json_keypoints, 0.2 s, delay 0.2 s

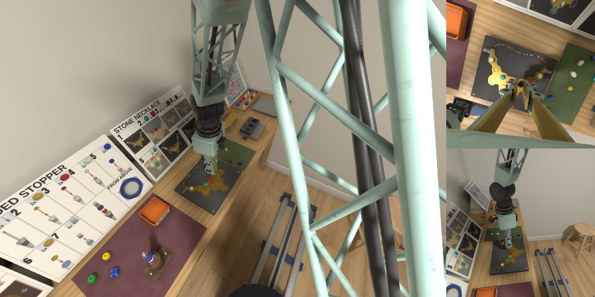R 405 530 79, 1 1 -100, 98 20 1, 14. Camera 47 251 730, 56 34 -75, 52 -85 0
{"arm": {"points": [404.6, 529.1, 199.1, 388.5, 526.8, 78.9, 422.2, 533.6, 79.2]}}

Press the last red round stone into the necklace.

{"arm": {"points": [324.5, 540.7, 187.0, 314.1, 536.4, 67.1, 331.6, 546.0, 66.9]}}
